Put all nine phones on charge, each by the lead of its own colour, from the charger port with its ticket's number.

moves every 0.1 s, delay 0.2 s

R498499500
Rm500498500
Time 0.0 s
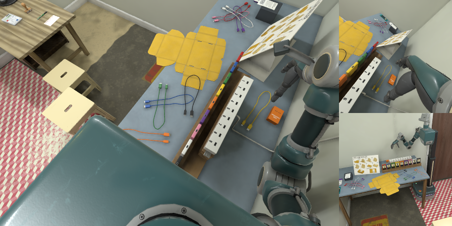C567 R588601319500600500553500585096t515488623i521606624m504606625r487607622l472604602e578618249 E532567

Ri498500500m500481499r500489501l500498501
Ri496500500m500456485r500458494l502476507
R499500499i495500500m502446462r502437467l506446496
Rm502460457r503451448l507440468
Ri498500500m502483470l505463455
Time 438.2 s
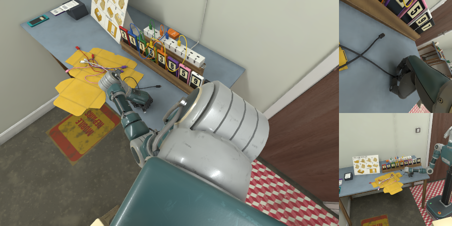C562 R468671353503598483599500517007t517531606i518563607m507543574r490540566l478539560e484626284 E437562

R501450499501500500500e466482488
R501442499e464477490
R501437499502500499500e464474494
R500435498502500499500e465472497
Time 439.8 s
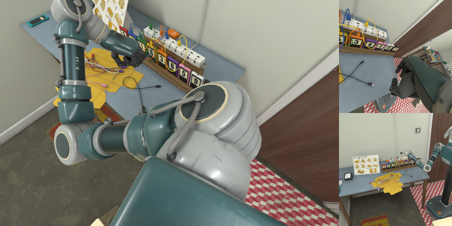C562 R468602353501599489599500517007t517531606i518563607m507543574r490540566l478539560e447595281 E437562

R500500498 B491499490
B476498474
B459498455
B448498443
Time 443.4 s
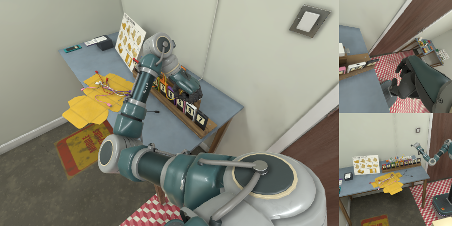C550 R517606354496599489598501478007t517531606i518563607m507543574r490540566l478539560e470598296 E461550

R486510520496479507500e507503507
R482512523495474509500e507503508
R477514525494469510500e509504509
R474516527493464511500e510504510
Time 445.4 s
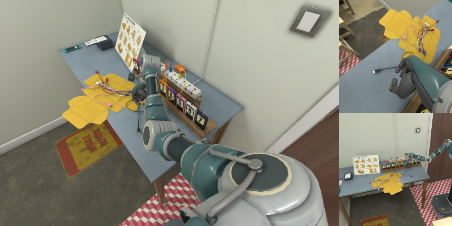C550 R466645382518590460412533535007t517531606i518563607m507543574r490540566l478539560e497606316 E461550

R492508494502483516500e512500507
R494506494502487513500e510499505
R495504496502490511500e508498505
R496502497502494508500e506498504
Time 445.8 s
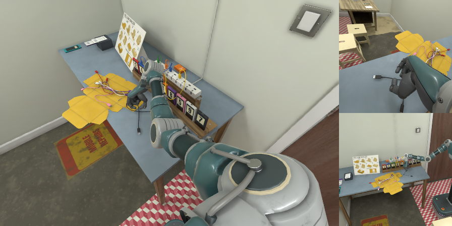C550 R461649380507594467401510508007t517531606i518563607m507543574r490540566l478539560e501606318 E461550

R498501498501497504500e504498503
hold
R500499498500499501500
hold
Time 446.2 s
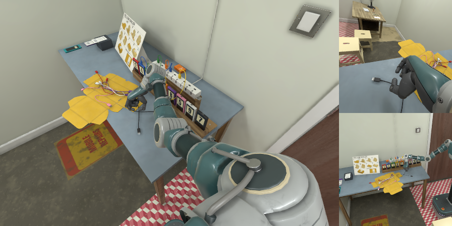C550 R459651380501595469400501500007t517531606i518563607m507543574r490540566l478539560e503606319 E461550

R500499498
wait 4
R500499497
hold
hold
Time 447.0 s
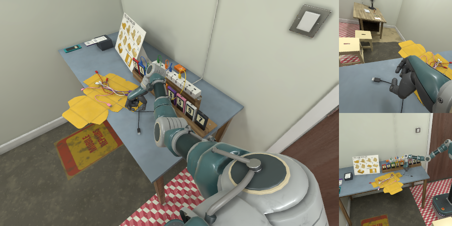C550 R459651379500595469400500499007t517531606i518563607m507543574r490540566l478539560e503606319 E461550

hold
R496507503504494500500
R493516506508488500500
R493525505510485501500
R494530502510486501500
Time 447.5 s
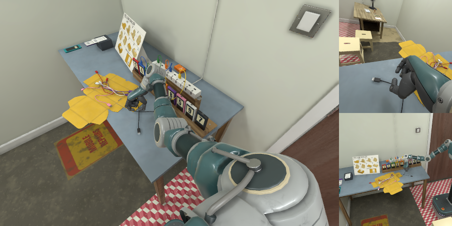C550 R458653381502596472400500493007t517531606i518563607m507543574r490540566l478539560e503604321 E461550

R498530496507490501500
R500525491
R502515491
R501505495
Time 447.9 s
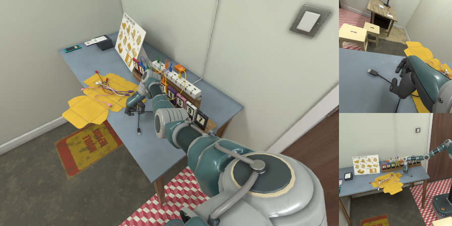C550 R457665381504598483403500476007t517531606i518563607m507543574r490540566l478539560e504601323 E461550

hold
hold
hold
hold
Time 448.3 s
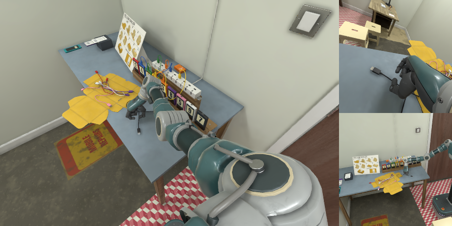C550 R457668380504598483403500477007t517531606i518563607m507543574r490540566l478539560e504602323 E461550

hold
R500498497
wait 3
R502504490
R504510481
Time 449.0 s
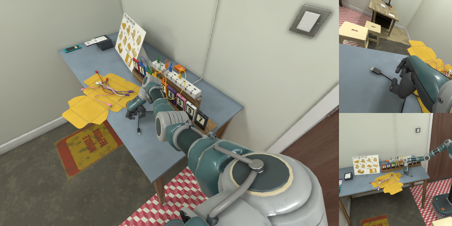C550 R457668380504598483403500477007t517531606i518563607m507543574r490540566l478539560e504603323 E461550

R505515476500499500500
R504517480
R502517487
R501515494
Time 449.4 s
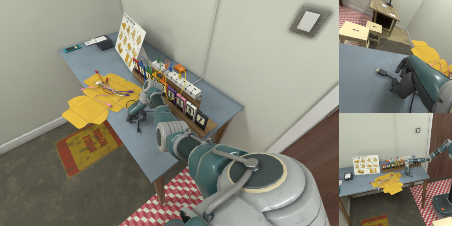C550 R459673374504598483403500476007t517531606i518563607m507543574r490540566l478539560e505612315 E461550

R500508498
hold
Rt499504501i500496501
hold
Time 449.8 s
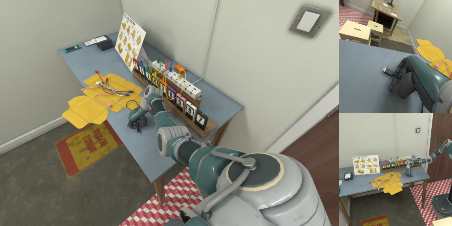C550 R459677372504598483403500476007t518531606i518563607m507543574r490540566l478539560e505612315 E461550

Rt500504501i501496501
Ri501495500
Rt500502500i500495500
Ri500495500
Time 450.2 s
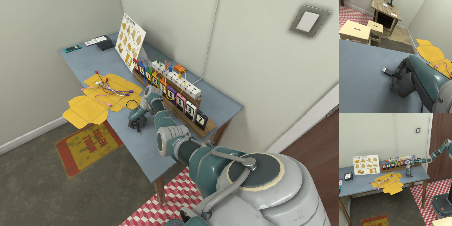C550 R459677372504598483403500476001t518535606i519559608m507543574r490540566l478539560e505612315 E461550

Rt500502500i501495500
Rt500502500
Rt500503500i500498500
Rt500499500
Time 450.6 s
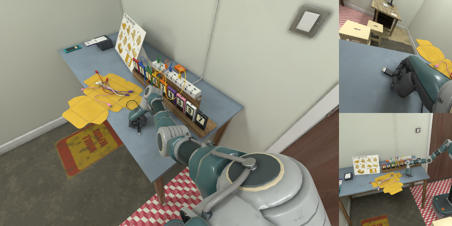C550 R459677372504598483403500476000t518537606i519553607m507543574r490540566l478539560e505612315 E461550

Rt500503498i500495498m500500498r500500499l501500498
Rm500500497r500500497l501500497
Ri501496498m500500497
Rt500503499m500500497r500500497l500500498
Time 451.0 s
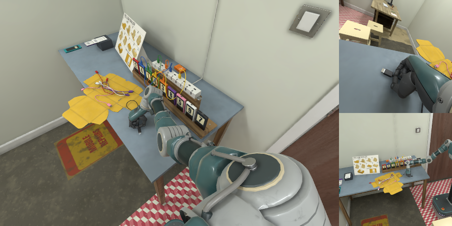C550 R459677372504598483403500476000t518537605i519552607m507543573r490540565l479539559e505612315 E461550

Rr500501498l500501498
Rm500501498
hold
R502496499
R504485501m500500501r500500501l500500501
R505472504502500500500
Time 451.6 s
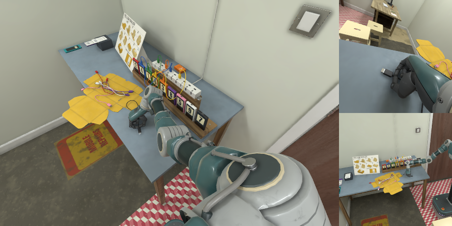C550 R459677372504598483403500476000t518537605i520551607m507544568r490541561l479540555e505612315 E461550

R506461505505501501500t500504499
R507457505510502502500i500496498e507513488
R508456504518503504500r500500499l500500499e519521482
R509456503524504505500e530525480
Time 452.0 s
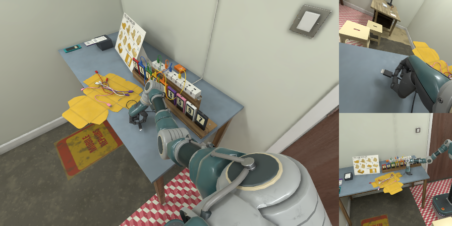C550 R461665374503599488403500477000t518537606i519552608m507544569r490541562l479540556e506616311 E461550

R509453502527505505500e538522483
R508450503527506505500r500500501l501500501e543516490
R507449503527507504500m500500501e536511492
R507449504527508503500
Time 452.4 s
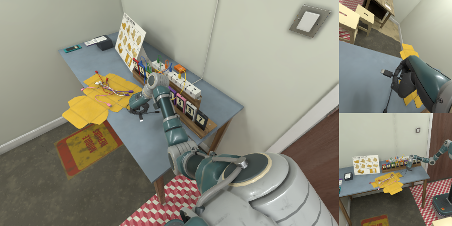C550 R464647378497597522401501483000t518538606i519552608m507544569r490541561l478540556e521626303 E461550

R507448505526508502500
R507447505525509502500
R507447506524510501500e501501497
R507446506523511499500e497499501
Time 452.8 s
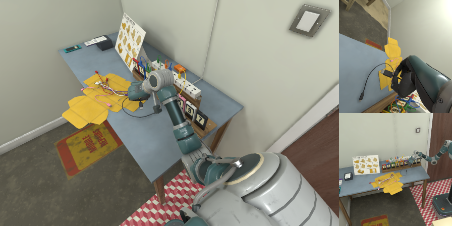C550 R467624382497582557400500494000t517538606i519552608m507544570r490541562l479540557e528628300 E461550

R506445506522511498500e493497506
R506445506521512498500e491494510
R506445505519513497500e488491513
R506443505517514496500m500500499r500500499l500500499e484487517
